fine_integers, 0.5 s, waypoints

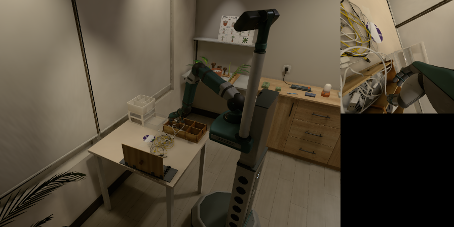R 608 -142 95, 15 -42 -90, 96 27 4, 33, tips 15 23 124, 24 71 126, 6 71 125. Base. Camera -329 1239 1151, 50 -70 -51, -82 -58 0
60791,-14192,9487,16560,21727,-3463,3319,1521,2303,12418,2389,7145,12550,602,7099,12528,0,0,0

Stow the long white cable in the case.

60129,-14848,16339,17689,21951,-3472,3405,1533,2266,12429,2396,7164,12554,599,7123,12535,7,-1,-3
